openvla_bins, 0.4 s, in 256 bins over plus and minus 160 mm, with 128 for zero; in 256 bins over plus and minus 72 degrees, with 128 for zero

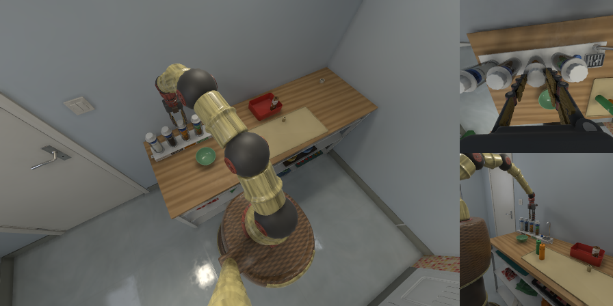R -306 -192 1041, 0 47 88, 90 -38 20, 46. Base. Camera 1055, 0 -47 -88

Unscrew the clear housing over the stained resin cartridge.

128 128 128 128 137 147 100 128 128 128
